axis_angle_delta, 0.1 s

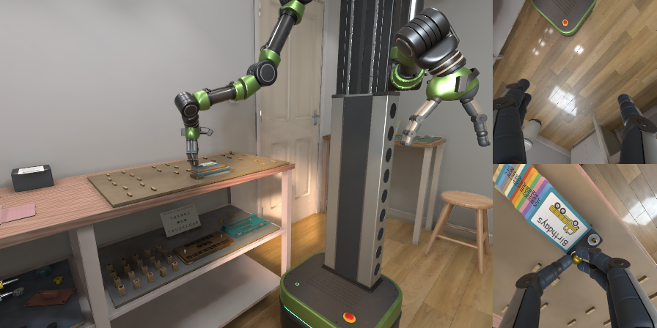R 524 -395 86, 1 0 -100, 65 76 1, 5, tips 0 -12 145, 12 10 146, -12 10 146. L 321 392 213, 0 0 -100, -58 82 0, 126, tips 0 75 145, 12 -74 147, -12 -74 147. Base. Camera 1018 530 295, -63 -75 -22, -76 65 -3

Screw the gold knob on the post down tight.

right position: -0.1 0.0 0.0; rotation: 0.00 0.02 -1.00 33.5; gripper: 0.0; thumb: 0.0 0.7 -0.3; index: 0.0 -0.5 -0.2; middle: 0.0 -0.6 -0.2
left position: 0.0 0.0 0.0
base: 0.0 0.0 0.0
